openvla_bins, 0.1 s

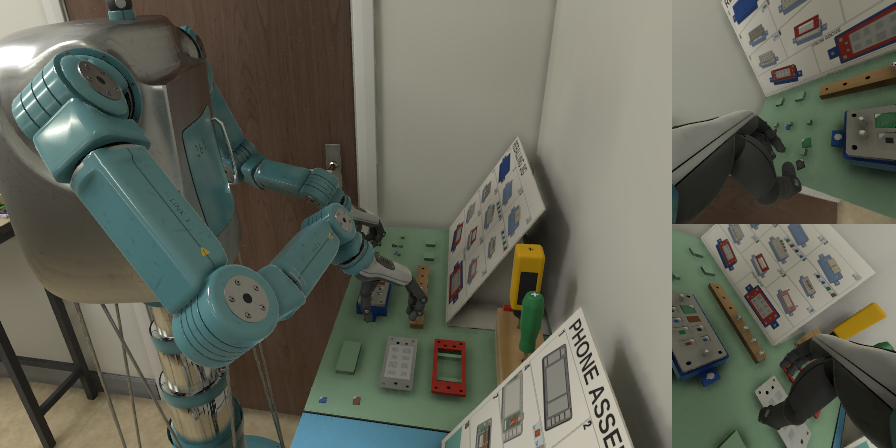R 100 165 895, 5 89 45, 99 -10 8, 64, tips 15 7 124, 21 86 125, 4 86 125. L 73 68 1188, 7 89 46, -84 30 -46, 9, tips 17 -30 106, 18 -64 107, 6 -44 74. Base. Camera 624, -6 -89 -45

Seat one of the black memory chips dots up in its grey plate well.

128 128 128 128 128 128 171 128 128 128 128 128 128 128 128 128 128 130 128 127 133 130 24 128 128 128 128 128 128 128 128 128 128 128 128
